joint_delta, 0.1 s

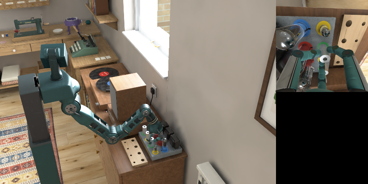R joints 11 33 101 -11 -100 -163, 555 -100 79, -7 8 -99, -84 53 10, 24, tips 0 -12 147, 21 12 152, -22 13 152. Torso joints 547. Base. Camera -38 -1359 1295, 31 79 -52, 92 -38 -2

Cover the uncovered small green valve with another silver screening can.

R499497503501495500506t500495500i503502499m497502499 B500500500
